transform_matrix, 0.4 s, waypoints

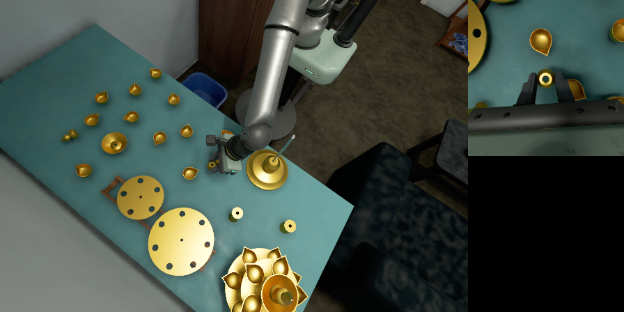R 721 59 73, 29 -31 -90, -74 -67 0, 28. Camera 968 187 808, -39 -12 -91, -58 80 15
matrix: 0.605 -0.742 0.289 0.721 -0.672 -0.671 -0.315 0.059 0.427 -0.004 -0.904 0.073; gripper: 0.028

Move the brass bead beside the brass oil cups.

matrix: 0.411 -0.889 0.201 0.662 -0.802 -0.458 -0.384 0.005 0.433 -0.003 -0.901 0.062; gripper: 0.000
